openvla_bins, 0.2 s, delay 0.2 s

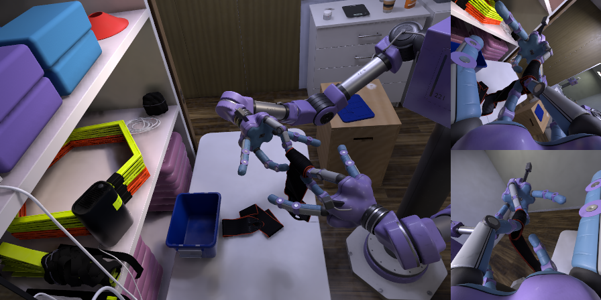R 166 26 819, 55 62 -56, -18 74 64, 28, tips 0 -26 177, 144 0 160, 0 23 179, -146 0 158. L 212 61 767, -51 -42 75, -27 -74 -61, 0, tips 0 5 182, 115 0 177, 4 -14 183, -123 0 175. Camera 1140, -15 -71 -69

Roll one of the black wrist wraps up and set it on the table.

123 127 122 91 73 170 35 128 129 128 128 128 128 128 128 128 128 128 128 128 128 128 128 128 128 0 128 128 128 128 128 128 128 128 128 128 128 128
